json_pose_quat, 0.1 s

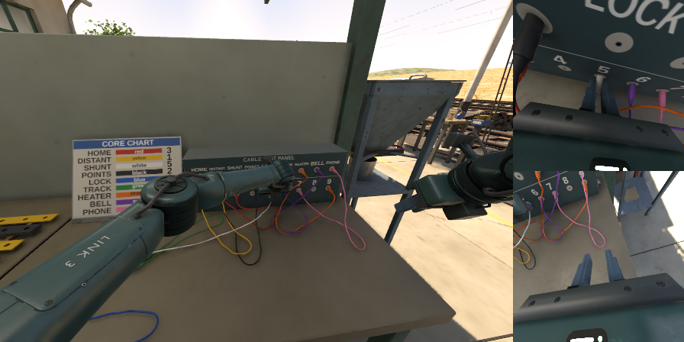R 478 -284 225, 60 10 -80, 17 -99 1, 26. L 715 30 84, 63 17 -75, 26 -97 0, 11. Base. Camera 119 11 466, 90 11 -43, 12 -99 0
{"right": {"position": [0.478, -0.284, 0.225], "rotation": [0.024, -0.944, -0.082, -0.318], "gripper": 0.026}, "left": {"position": [0.715, 0.030, 0.084], "rotation": [0.046, -0.928, -0.123, -0.347], "gripper": 0.011}, "base": [0.000, 0.000, 0.000]}

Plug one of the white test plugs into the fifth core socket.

{"right": {"position": [0.479, -0.284, 0.224], "rotation": [0.024, -0.945, -0.082, -0.317]}, "left": {"position": [0.725, 0.033, 0.084], "rotation": [0.045, -0.925, -0.122, -0.356], "gripper": 0.000}}
